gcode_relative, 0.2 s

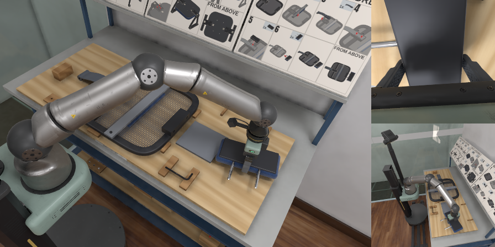R 486 -501 800, 0 0 -100, 97 24 0, 100. Base. Camera -154 -607 1628, 58 34 -74, 55 -83 5

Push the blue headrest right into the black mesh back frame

G91 G1 X-1.0 Y9.0 Z-0.7 A0.0 B0.1 C14.7 S80.0
